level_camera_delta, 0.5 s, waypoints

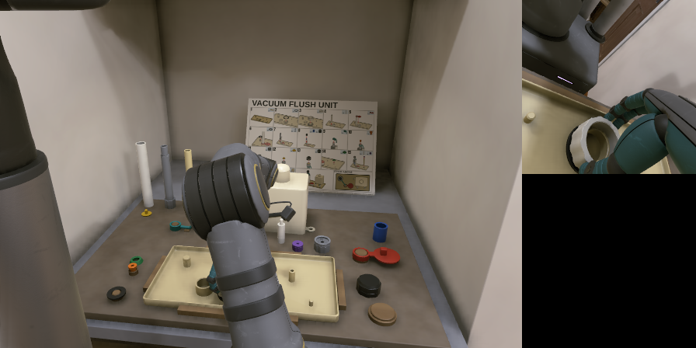R -55 484 594, 0 100 0, -58 0 -82, 53, tips 13 7 105, 18 72 105, 3 74 105. Base. Camera 541, 0 40 92, 100 0 0

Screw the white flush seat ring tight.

R498500499500635499484t500514499i500490500m500494500 B500500500
